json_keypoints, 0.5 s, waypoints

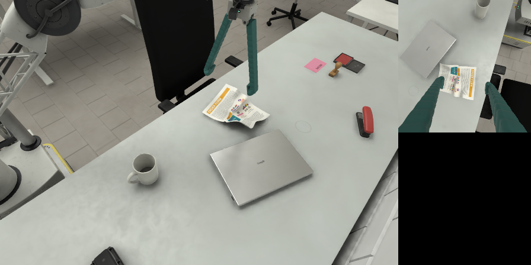R 520 930 923, 1 0 -100, -98 -18 -1, 176. Camera 943 306 1535, -41 45 -79, 70 71 4
{"arm": {"points": [518.8, 930.0, 1043.3, 616.3, 947.1, 924.0, 423.1, 912.6, 922.7]}}

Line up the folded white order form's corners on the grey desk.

{"arm": {"points": [538.8, 933.9, 1010.6, 632.5, 947.3, 891.0, 446.1, 920.2, 890.3]}}
